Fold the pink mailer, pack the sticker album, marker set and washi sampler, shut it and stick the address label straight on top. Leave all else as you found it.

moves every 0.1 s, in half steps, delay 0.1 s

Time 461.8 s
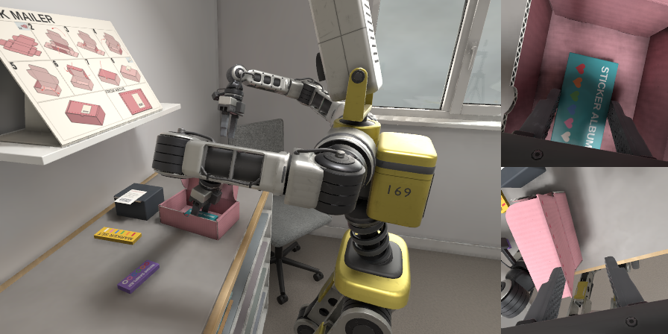C522 R481573505485594469541534585049e557539539 L459629462469594515544500590058e465549388

hold
L500500500500500500500
hold
L500494500
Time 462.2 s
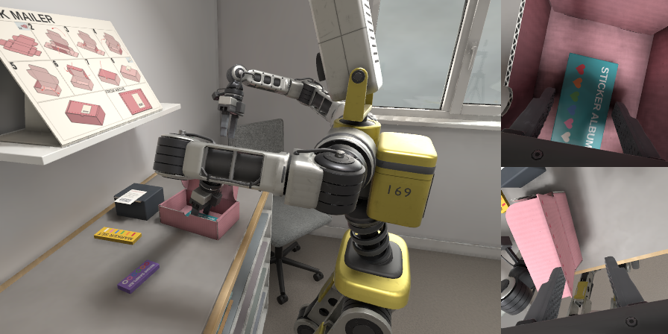C522 R481573505485594469541534585049e557539539 L459630462469594515544500590070e465550389

L500472500
L500444498
L497418492e501450478
L486408486e502446469
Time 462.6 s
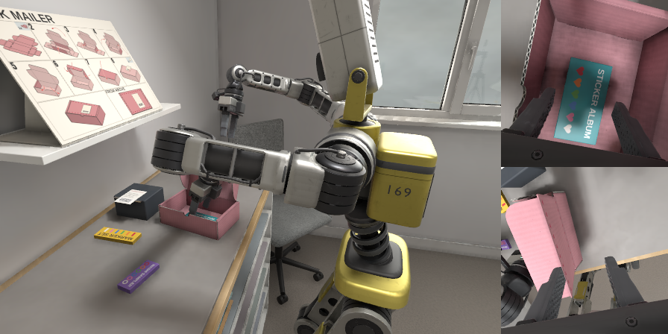C522 R481573505485594469541534585049e557539539 L459618462469594515544500590070e465543386

L446432474500494500500e498466460
L406464463500490500500e495488454
L387484460500490500500
L385490458500490500500
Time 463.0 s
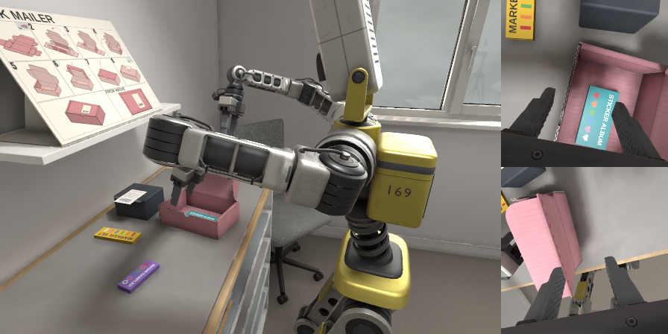C522 R481573505485594469541534585049e557539539 L441608454468594514539500592070e464539377

L387500458500488500500
L387514460500488500500
L391536461500488500500
L400550466500488502500
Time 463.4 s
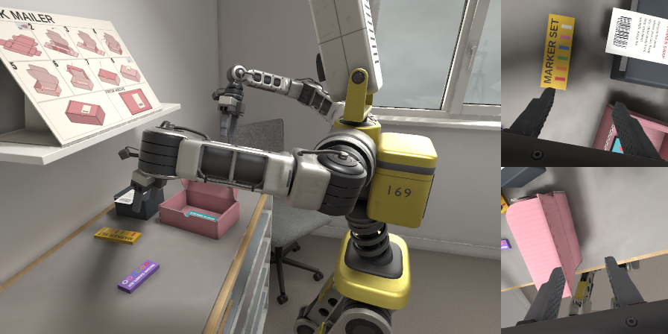C522 R481573505485594469541534585049e557539539 L416611445468594511530499595070e463545375

L417548472498490502500
L438538479498490502500
L466522491
hold
